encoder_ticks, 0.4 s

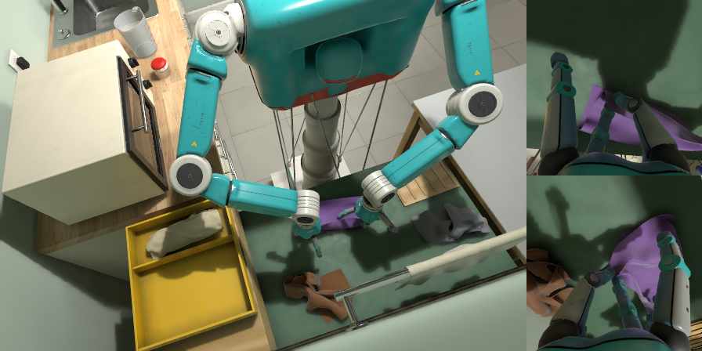R joints 51 40 -81 95 59 -69 -31, 387 -184 820, 0 0 -100, -18 98 0, 0, tips 0 -7 125, 76 0 122, 0 4 127, -75 0 122. L joints 57 10 -88 69 58 -63 -129, 393 1 786, 6 -7 -100, 89 -44 9, 0, tips 0 7 126, 81 0 120, 0 -6 128, -76 0 122. Torso joints 575. Base. Camera 670 -264 1773, -48 0 -88, 25 96 -14
2623,2499,1124,3126,2720,1259,1700,0,0,-7,125,76,0,122,0,4,127,-75,0,122,2695,2161,1051,2835,2707,1332,584,0,0,7,126,81,0,120,0,-6,128,-76,0,122,575,0,0,2048

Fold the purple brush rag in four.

2621,2525,1126,3169,2718,1249,1715,0,0,15,112,75,0,122,0,-27,107,-75,0,122,2707,2189,1076,2917,2702,1253,735,0,0,-18,110,85,0,117,0,30,103,-76,0,122,575,0,0,2048
